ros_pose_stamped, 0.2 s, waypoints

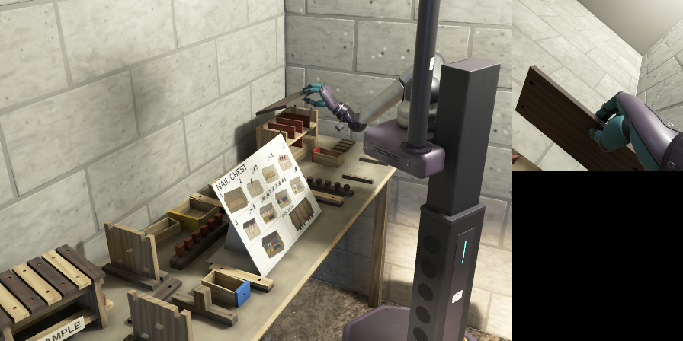R 639 9 267, 86 51 -7, 0 14 99, 6, tips 15 34 123, 19 56 125, 4 54 125, -13 52 121, -28 53 109. Base. Camera -1007 1295 930, 76 -49 -43, -55 -83 -3
pose: {position: {x: 0.6385, y: 0.0086, z: 0.2673}, orientation: {x: 0.323, y: 0.655, z: 0.572, w: 0.372}}
gripper: {position: 0.0063}
thumb: {thumb_x: 0.0148, thumb_y: 0.0336, thumb_z: 0.1230}
index: {index_x: 0.0187, index_y: 0.0558, index_z: 0.1253}
middle: {middle_x: 0.0040, middle_y: 0.0541, middle_z: 0.1250}
ring: {ring_x: -0.0127, ring_y: 0.0521, ring_z: 0.1210}
little: {little_x: -0.0277, little_y: 0.0533, little_z: 0.1089}
base: {forward: 0.0000, left: 0.0000, turn_left: 0.000}

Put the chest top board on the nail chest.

pose: {position: {x: 0.6513, y: 0.0140, z: 0.2671}, orientation: {x: 0.325, y: 0.653, z: 0.573, w: 0.374}}
gripper: {position: 0.0000}
thumb: {thumb_x: 0.0152, thumb_y: 0.0589, thumb_z: 0.1120}
index: {index_x: 0.0196, index_y: 0.0372, index_z: 0.1167}
middle: {middle_x: 0.0040, middle_y: 0.0486, middle_z: 0.1225}
ring: {ring_x: -0.0116, ring_y: 0.0481, ring_z: 0.1195}
little: {little_x: -0.0275, little_y: 0.0526, little_z: 0.1087}
base: {forward: 0.0000, left: -0.0001, turn_left: 0.000}
